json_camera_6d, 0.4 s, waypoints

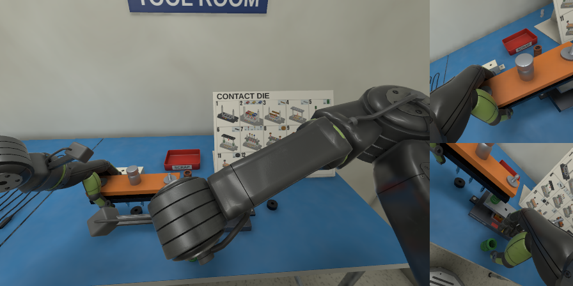R -49 191 374, 0 86 50, -6 -50 86, 44, tips 15 17 124, 21 76 125, 4 76 125, -13 77 122, -28 78 110. L -245 130 444, 29 81 51, 6 52 -85, 35, tips 15 -17 124, 20 -72 125, 4 -62 125, -12 -64 122, -28 -64 109. Base. Camera 425, 0 -86 -51
{"right": {"position": [-0.049, 0.191, 0.374], "rotation": [-0.998, 0.036, -0.053, -0.064, -0.503, 0.862], "gripper": 0.044, "thumb": [0.015, 0.017, 0.124], "index": [0.021, 0.076, 0.125], "middle": [0.004, 0.076, 0.125], "ring": [-0.013, 0.077, 0.122], "little": [-0.028, 0.078, 0.110]}, "left": {"position": [-0.245, 0.130, 0.444], "rotation": [0.956, -0.275, -0.100, 0.060, 0.518, -0.853], "gripper": 0.035, "thumb": [0.015, -0.017, 0.124], "index": [0.020, -0.072, 0.125], "middle": [0.004, -0.062, 0.125], "ring": [-0.012, -0.064, 0.122], "little": [-0.028, -0.064, 0.109]}, "base": [0.000, 0.000, 0.000]}

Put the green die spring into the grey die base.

{"right": {"position": [-0.051, 0.201, 0.377], "rotation": [-0.998, 0.034, -0.054, -0.064, -0.505, 0.861], "gripper": 0.045, "thumb": [0.015, 0.017, 0.124], "index": [0.021, 0.077, 0.125], "middle": [0.004, 0.077, 0.125], "ring": [-0.013, 0.077, 0.122], "little": [-0.028, 0.079, 0.110]}, "left": {"position": [-0.245, 0.127, 0.442], "rotation": [0.956, -0.276, -0.099, 0.065, 0.528, -0.847], "gripper": 0.019, "thumb": [0.017, -0.039, 0.119], "index": [0.021, -0.063, 0.123], "middle": [0.004, -0.055, 0.123], "ring": [-0.012, -0.060, 0.121], "little": [-0.028, -0.065, 0.109]}, "base": [0.001, 0.000, 0.000]}
